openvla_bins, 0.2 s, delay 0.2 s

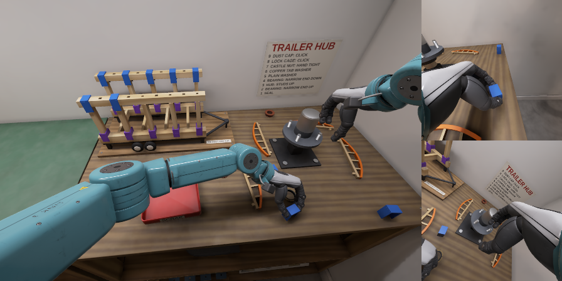R 304 -33 478, 0 70 72, 6 -72 70, 50, tips 15 14 124, 21 79 126, 4 79 125. L 231 195 533, 25 94 23, -90 32 -31, 26, tips 15 -25 124, 21 -65 126, 4 -66 125. Base. Head 3 46. Camera 560, 0 -70 -72

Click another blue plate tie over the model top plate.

128 128 128 128 128 128 132 128 128 128 128 128 128 128 128 128 112 103 116 128 121 121 31 128 128 128 128 128 128 128 128 128 128 128 128 128 128
